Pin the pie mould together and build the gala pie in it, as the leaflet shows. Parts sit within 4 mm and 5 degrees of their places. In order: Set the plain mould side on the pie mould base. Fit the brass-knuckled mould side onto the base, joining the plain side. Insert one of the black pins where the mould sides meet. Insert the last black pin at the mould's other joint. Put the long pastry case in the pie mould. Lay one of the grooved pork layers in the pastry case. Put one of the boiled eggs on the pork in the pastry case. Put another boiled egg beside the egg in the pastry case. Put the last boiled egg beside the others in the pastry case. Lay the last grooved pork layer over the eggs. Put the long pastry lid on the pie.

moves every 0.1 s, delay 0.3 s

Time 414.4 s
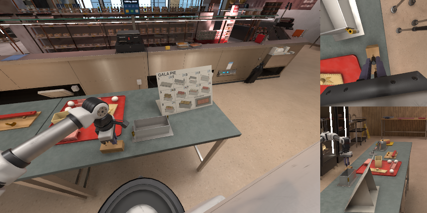C543 R449625315500600500520500402014e410564234

hold
hold
hold
R500487500
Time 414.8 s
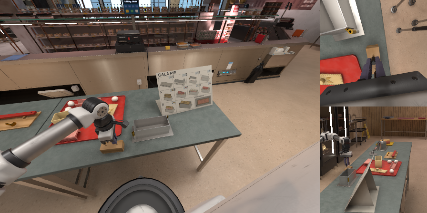C543 R449625315500600500520500402011e410564234

R500472500
R501457500
R504450502
R518452511
R533461521
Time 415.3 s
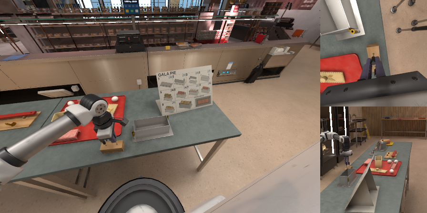C543 R449619315500600500520500402011e410561233

R545474529
R550484532
R552489533
R553491533e513499564
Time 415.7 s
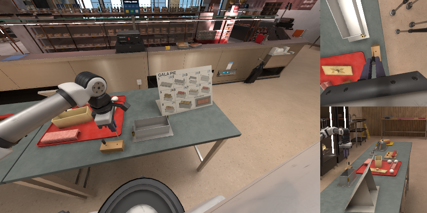C543 R456601320499600500520500402011e413551241

R553492534e516504564
R552493534500501499500
R552492533
R553492532e531501556
